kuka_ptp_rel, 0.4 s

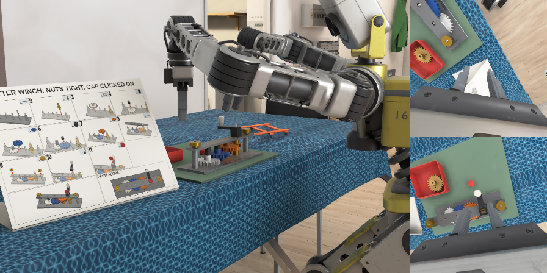R joints 109 22 -87 105 -88 97 -81, 429 -46 164, 31 -7 -95, -28 -96 -2, 38. L joints 109 52 -87 96 104 -106 -105, 441 256 180, 0 0 -100, -48 88 0, 41. Torso joints 242. Base. Camera -129 1415 367, 40 -90 -19, -92 -40 0

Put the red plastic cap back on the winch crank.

R: PTP_REL {A1 -5.30, A2 -4.40, A3 -1.39, A4 -20.80, A5 0.81, A6 -1.83, A7 -9.02}
L: PTP_REL {A1 0.02, A2 0.02, A3 0.01, A4 0.05, A5 0.01, A6 0.00, A7 0.04}
